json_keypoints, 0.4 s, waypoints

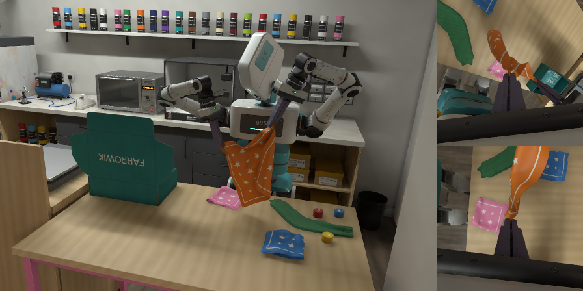R 433 -124 290, 2 33 -95, 100 -5 0, 2. L 445 80 405, 1 -40 -92, 64 -70 31, 2. Base. Camera 1768 224 747, -92 -24 -32, -27 96 4
{"right": {"points": [430.4, -163.4, 403.8, 421.7, -123.8, 290.4, 443.5, -124.9, 290.4]}, "left": {"points": [444.3, 127.3, 515.1, 452.2, 71.9, 408.3, 438.2, 87.3, 401.6]}, "base": [0.0, 0.0, 0.000]}

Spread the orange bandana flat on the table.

{"right": {"points": [437.5, -160.6, 429.6, 428.9, -138.3, 311.6, 448.9, -138.9, 311.7]}, "left": {"points": [447.7, 132.7, 499.4, 455.3, 75.4, 393.7, 438.9, 85.8, 388.8]}, "base": [0.1, 0.0, 0.000]}
